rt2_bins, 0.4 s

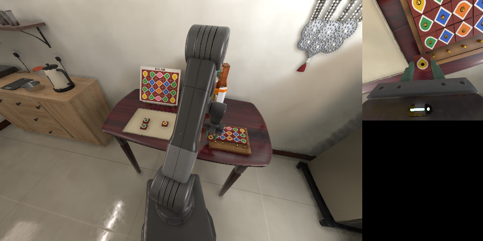R 394 -257 73, 0 1 -100, -55 -84 -1, 44. Base. Camera -88 -11 733, 70 -8 -71, -11 -99 0

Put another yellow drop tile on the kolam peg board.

0 117 104 122 128 128 170 176 128 128 128
